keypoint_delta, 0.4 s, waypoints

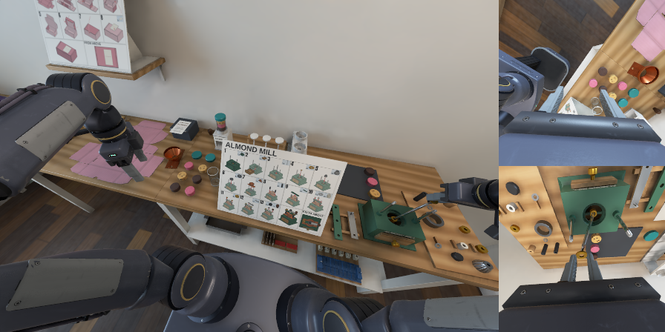R 577 454 254, 12 89 44, -97 0 26, 19. L -322 377 314, 1 100 -1, -27 1 96, 70. Base. Camera 658, 0 76 65, 100 0 0

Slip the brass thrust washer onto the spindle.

R485510497496499504507499501 L500500500500500500500500500
